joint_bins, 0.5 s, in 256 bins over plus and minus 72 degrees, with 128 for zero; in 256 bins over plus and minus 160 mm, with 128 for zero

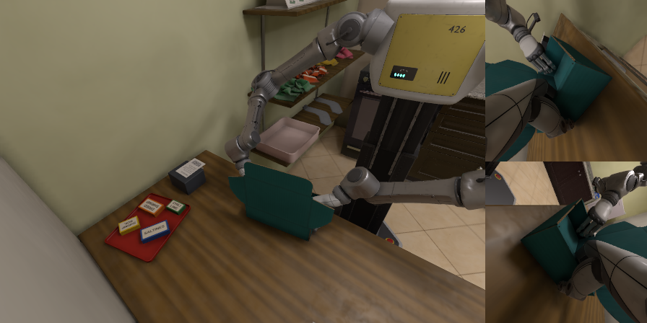R joints 10 56 -30 95 92 -45 -101, 551 -372 888, 50 4 -86, -9 100 0, 6, tips 17 39 134, 24 61 134, 6 61 135, -11 62 131. L joints 62 16 -113 87 -6 -41 57, 525 -134 886, 49 8 -87, -16 99 0, 5, tips 17 -40 134, 25 -61 135, 6 -63 135, -11 -63 131. Torso joints 931. Base. Camera 1033 -13 1599, -60 -49 -63, -58 81 -7

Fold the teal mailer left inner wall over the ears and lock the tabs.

128 128 128 130 127 129 129 0 128 132 127 127 126 127 128 127 128 128 128 128 128 129 128 129 127 127 128 0 128 128 127 128 128 128 128 128 128 128 128 128 128 174 42 145
